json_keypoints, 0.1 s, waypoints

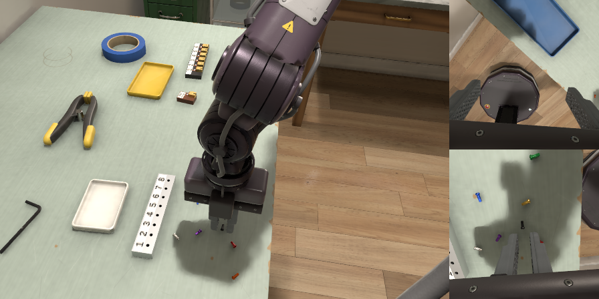R 388 -400 36, 0 0 -100, -77 64 0, 14. L 522 -84 228, 0 0 -100, 0 -100 0, 110. Camera 569 -122 545, -37 -59 -72, -87 49 5
{"right": {"points": [388.1, -399.8, 155.9, 401.6, -411.1, 35.9, 375.2, -389.1, 35.8]}, "left": {"points": [522.5, -83.9, 348.2, 522.3, -148.7, 228.1, 522.4, -18.7, 228.3]}}

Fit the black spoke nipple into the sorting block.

{"right": {"points": [388.1, -400.8, 143.1, 401.4, -412.5, 23.2, 375.1, -390.3, 23.1]}, "left": {"points": [522.3, -84.0, 348.6, 522.2, -148.9, 228.6, 522.3, -18.9, 228.6]}}
